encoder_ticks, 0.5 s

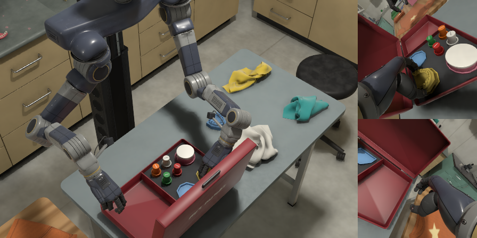R joints 98 51 -67 106 60 -81 -9, 403 -448 972, 0 1 -100, 100 0 0, 38, tips 15 20 124, 24 74 125, 6 73 125, -10 40 66, -22 39 60. L joints -21 45 0 58 35 -89 -67, 516 -79 875, 0 0 -100, 3 100 0, 59, tips 16 -9 124, 23 -83 125, 5 -84 125, -10 -43 56, -22 -42 51. Torso joints 605. Base. Camera 1147 -961 2353, -45 50 -74, 74 67 0
3168,2624,1290,3253,2731,1124,1944,38,15,20,124,24,74,125,6,73,125,-10,40,66,-22,39,60,1809,2555,2048,2710,2444,1036,1283,59,16,-9,124,23,-83,125,5,-84,125,-10,-43,56,-22,-42,51,605,0,0,2048

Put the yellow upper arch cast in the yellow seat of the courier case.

3168,2624,1290,3253,2731,1124,1944,38,15,20,124,24,74,125,6,73,125,-10,40,66,-22,39,60,1809,2547,2047,2695,2445,1055,1270,45,16,-31,121,22,-73,124,5,-72,123,-11,-43,56,-22,-42,51,605,0,0,2048
